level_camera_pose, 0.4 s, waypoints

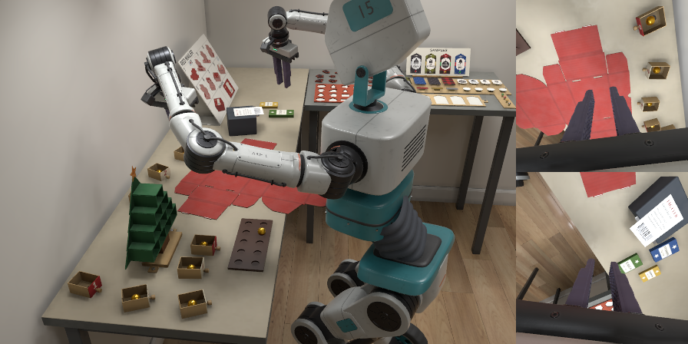R 77 632 1733, 9 96 27, -72 -12 69, 26. L -231 633 1299, 11 96 24, -91 1 41, 27. Base. Camera 1649, -1 50 86, 100 3 0
R519658683509596527428488569026 L442658575511596524409501541027 B500500500

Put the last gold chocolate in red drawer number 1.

R519658683509596527428488568026 L442658575510597524409500541027 B506500513
